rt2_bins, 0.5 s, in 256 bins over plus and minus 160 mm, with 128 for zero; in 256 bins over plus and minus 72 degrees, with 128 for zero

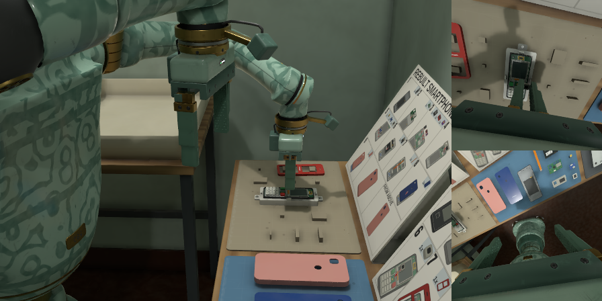R 432 -57 309, 0 0 -100, 0 -100 0, 110. L 462 354 52, 0 -1 -100, 17 -98 1, 13. Base. Camera 674 -682 575, -30 87 -39, 95 32 -2

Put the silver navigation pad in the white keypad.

0 128 128 128 128 128 128 0 119 138 119 128 127 133 228 128 128 128
